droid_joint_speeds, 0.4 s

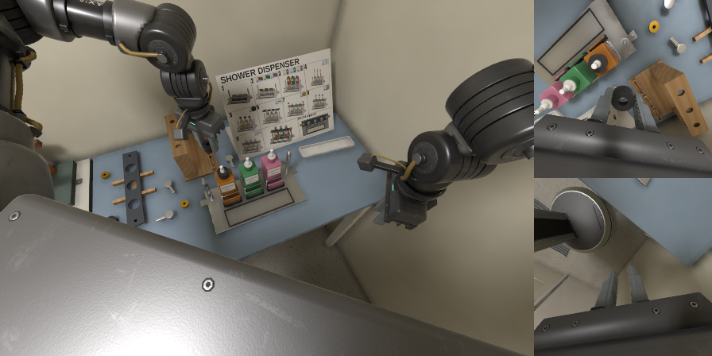R joints 118 20 -120 139 -57 4 116, 361 -163 235, 0 0 -100, 100 -4 0, 20. L joints 108 43 -117 121 -71 4 156, 453 296 201, 1 0 -100, 16 99 1, 33. Torso joints 797. Base. Camera 116 20 678, 50 15 -85, 29 -96 0

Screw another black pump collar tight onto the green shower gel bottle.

[0.01, -0.01, 0.01, 0.00, 0.00, 0.01, 0.01, 0.82, -0.10, -0.59, 0.12, -0.14, 0.05, 0.03, 0.09, 1.00, -0.003, 0.000, 0.000, 0.000]
